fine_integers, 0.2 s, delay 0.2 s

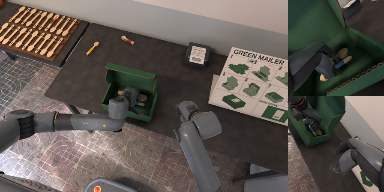R 539 -243 914, 0 0 -100, 88 47 0, 30, tips 16 23 124, 26 70 125, 6 70 125, -15 70 121. L 600 -3 803, 13 0 -99, -99 -5 -13, 22, tips 16 -23 124, 25 -62 125, 6 -61 124, -14 -58 121. Base. Camera 209 -184 1659, 45 15 -88, 32 -95 0
53932,-24304,91356,16154,26901,-16,3048,1645,2329,12387,2562,7017,12501,560,7036,12481,-1467,7023,12056,59980,-276,80305,-22100,21013,-1414,2230,1631,-2276,12398,2486,-6201,12496,560,-6109,12441,-1360,-5836,12054,0,0,0

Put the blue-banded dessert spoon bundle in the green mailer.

53948,-24320,91350,16155,26898,-21,3085,1703,2266,12362,2515,7019,12502,560,7077,12507,-1486,7023,12053,59970,-277,80240,-22092,21012,-1409,3883,1721,-1537,12295,2543,-7064,12421,560,-7059,12418,-1483,-6996,12058,-6,0,4
